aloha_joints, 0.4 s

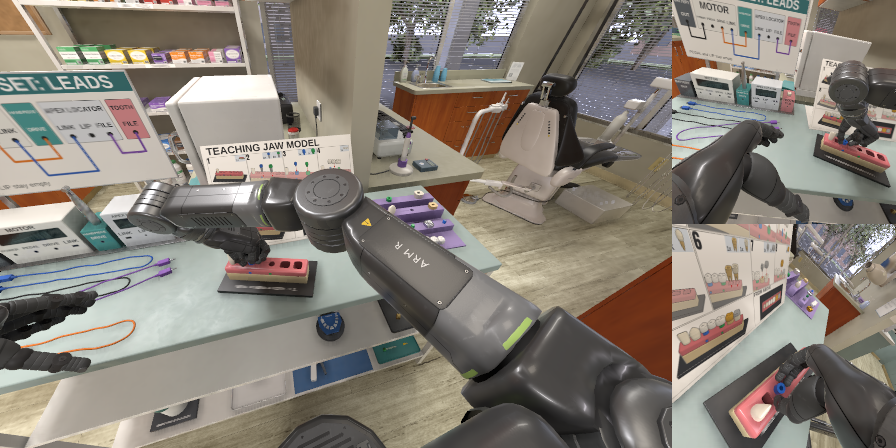R joints 96 -15 -103 49 85 -115 151, 498 41 75, 0 0 -100, 0 -100 0, 18, tips 12 31 124, 24 64 126, 7 64 125, -10 41 58, -22 41 52. L joints 85 104 -82 141 79 -35 74, 356 267 172, 18 -68 -71, -97 -26 0, 96, tips 15 12 123, 21 -106 124, 4 -106 125, -13 -107 122, -28 -104 102. Torso joints 293. Base. Head -21 39. Camera 91 -26 512, 70 -27 -66, -35 -94 2
[1.478, 1.816, -1.422, 2.455, 1.385, -0.604, 1.297, 1.00, 0.015, 0.012, 0.123, 0.021, -0.106, 0.124, 0.004, -0.106, 0.125, -0.013, -0.107, 0.122, -0.028, -0.104, 0.102, 1.676, -0.267, -1.791, 0.863, 1.479, -2.007, 2.637, 0.18, 0.012, 0.031, 0.124, 0.024, 0.064, 0.126, 0.007, 0.064, 0.125, -0.010, 0.041, 0.058, -0.022, 0.041, 0.052, 0.293, 0.000, 0.000, 0.000, -0.359, 0.688]

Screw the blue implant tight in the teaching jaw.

[1.478, 1.816, -1.424, 2.456, 1.384, -0.603, 1.297, 1.00, 0.015, 0.012, 0.123, 0.021, -0.106, 0.124, 0.004, -0.106, 0.125, -0.013, -0.107, 0.122, -0.028, -0.104, 0.102, 1.717, -0.263, -1.802, 0.876, 1.522, -2.015, 2.637, 0.21, 0.015, 0.029, 0.125, 0.024, 0.065, 0.126, 0.006, 0.065, 0.125, -0.010, 0.040, 0.064, -0.021, 0.040, 0.057, 0.294, 0.000, 0.000, 0.000, -0.359, 0.688]
